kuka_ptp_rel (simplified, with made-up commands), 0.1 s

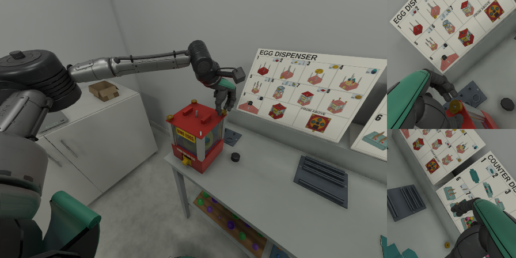R joints 160 95 -130 104 94 -76 -4, 459 -440 1087, -1 1 -100, 96 26 -1, 96, tips 15 -12 123, 24 106 124, 6 106 126, -10 41 66, -22 39 60. L joints 112 49 -100 103 78 -59 38, 566 129 1026, 1 0 -100, -93 36 0, 30, tips 15 -24 124, 23 -69 125, 6 -69 125, -10 -40 66, -21 -39 59. Torso joints 248. Base. Head 25 34. Camera 133 37 1309, 68 35 -65, 42 -91 -5

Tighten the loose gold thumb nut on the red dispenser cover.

R: GRIP(95.6)
L: GRIP(22.0)
